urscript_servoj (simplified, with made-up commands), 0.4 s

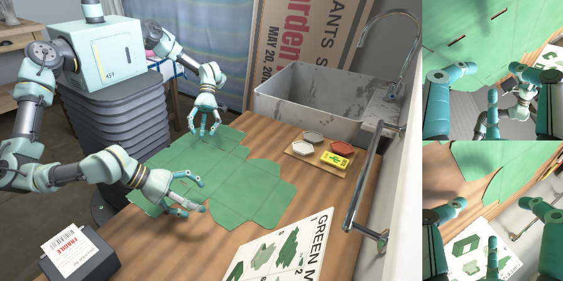R joints 43 43 -41 99 -138 59 157, 637 -189 837, 65 49 -58, 37 46 81, 90, tips 0 -53 147, 46 27 147, -46 27 147. L joints 38 39 -40 128 -145 89 48, 453 70 846, 33 -63 -71, 94 25 22, 56, tips 0 37 146, 31 -18 145, -31 -18 146. Torso joints 283. Base. Camera 931 -494 1362, -49 63 -60, 79 61 0
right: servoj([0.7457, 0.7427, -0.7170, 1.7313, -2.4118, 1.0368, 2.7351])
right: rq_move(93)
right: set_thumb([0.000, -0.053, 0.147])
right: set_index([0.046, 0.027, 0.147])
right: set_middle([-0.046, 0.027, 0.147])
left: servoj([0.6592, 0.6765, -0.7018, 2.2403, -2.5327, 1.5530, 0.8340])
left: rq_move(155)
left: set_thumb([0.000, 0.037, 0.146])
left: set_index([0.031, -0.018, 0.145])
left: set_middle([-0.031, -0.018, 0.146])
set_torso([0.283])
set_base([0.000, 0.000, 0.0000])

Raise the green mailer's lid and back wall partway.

right: servoj([0.7190, 0.6888, -0.6456, 1.5788, -2.2257, 0.8744, 2.6632])
right: rq_move(91)
right: set_thumb([0.000, -0.054, 0.147])
left: servoj([0.5540, 0.5918, -0.7110, 2.3070, -2.4751, 1.5726, 0.9451])
left: rq_move(165)
left: set_thumb([0.000, 0.034, 0.147])
left: set_index([0.029, -0.017, 0.146])
left: set_middle([-0.030, -0.017, 0.147])
set_base([0.000, 0.000, 0.0001])
